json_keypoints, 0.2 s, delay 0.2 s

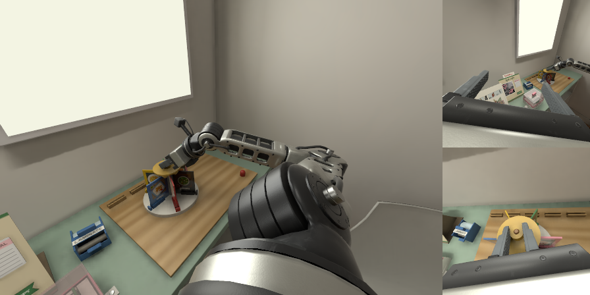R 404 -475 159, 81 -2 -59, -2 -100 0, 25. L 304 240 439, 60 -79 -11, -79 -57 -22, 110. Base. Head -70 28. Camera 71 -86 473, 29 -83 -47, -94 -33 0
{"right": {"points": [307.2, -472.9, 229.6, 404.7, -452.2, 159.1, 403.9, -497.3, 159.2]}, "left": {"points": [231.5, 334.9, 451.8, 252.2, 202.9, 424.3, 355.1, 277.0, 453.0]}, "base": [0.0, 0.0, 0.000], "head": [-1.229, 0.494]}

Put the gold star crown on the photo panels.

{"right": {"points": [308.3, -463.5, 223.5, 405.9, -464.7, 153.0, 403.5, -484.9, 153.0]}, "left": {"points": [231.7, 335.1, 451.7, 252.2, 203.0, 424.3, 355.1, 277.0, 453.0]}, "head": [-1.227, 0.495]}
